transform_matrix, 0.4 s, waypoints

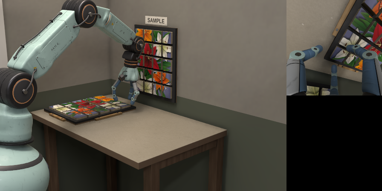R 548 140 58, -10 10 -99, 2 99 10, 72, tips 0 -43 147, 38 22 147, -39 22 147. Base. Camera -568 -1232 542, 64 72 -26, 75 -67 -1
matrix: -0.995 0.015 -0.101 0.548 0.005 0.995 0.102 0.140 0.102 0.101 -0.990 0.058; gripper: 0.072; thumb: 0.000 -0.043 0.147; index: 0.038 0.022 0.147; middle: -0.039 0.022 0.147
base: 0.000 0.000 0.000

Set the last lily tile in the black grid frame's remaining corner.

matrix: -0.999 0.012 -0.032 0.499 0.010 0.999 0.036 0.075 0.032 0.035 -0.999 0.110; gripper: 0.100; thumb: 0.000 -0.058 0.146; index: 0.050 0.029 0.146; middle: -0.051 0.029 0.146
